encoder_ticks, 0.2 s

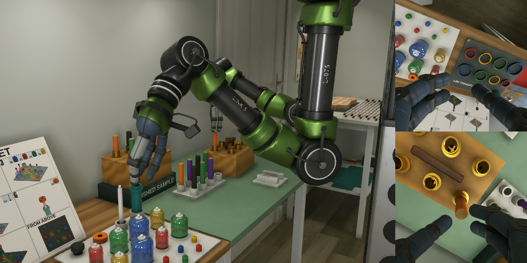R joints 12 6 110 -26 -88 -139, 510 -358 184, -1 3 -100, -52 85 3, 21, tips 0 -20 145, 12 18 147, -12 18 146. L joints 32 -7 140 -32 -98 -125, 362 450 285, 27 8 -96, -10 99 5, 25, tips 0 21 145, 12 -21 146, -12 -20 146. Torso joints 721. Base. Camera -18 1077 554, 37 -89 -25, -92 -39 0
2184,2118,3296,1747,1052,465,21,0,-20,145,12,18,147,-12,18,146,2410,1974,3646,1689,936,621,25,0,21,145,12,-21,146,-12,-20,146,721,0,0,2048

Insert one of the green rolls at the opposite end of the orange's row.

2106,2108,3318,1702,1014,519,23,0,-21,145,12,18,147,-12,18,146,2410,1974,3645,1689,936,621,24,0,22,145,12,-21,146,-12,-20,146,721,0,0,2048
